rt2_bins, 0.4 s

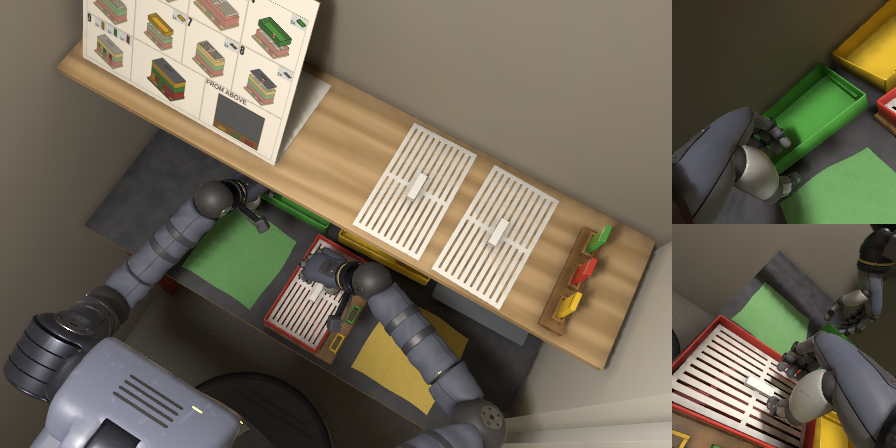R 446 5 832, 1 1 -100, 3 100 1, 35, tips 15 22 125, 21 72 126, 4 72 126, -12 72 122, -27 74 109. L 545 218 832, 0 0 -100, -100 9 0, 34, tips 15 -22 124, 21 -72 125, 4 -72 125, -13 -72 122, -28 -74 110. Base. Camera 160 -166 2115, 31 16 -94, 51 -86 3

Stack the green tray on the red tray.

0 114 90 151 126 128 99 163 128 128 128 128 128 128 128 128 128 128 128 128 128 128 128 128 128 128 128 128 128 163 128 128 128 128 128 128 128 128 128 128 128 128 128 128 128 128 128 128
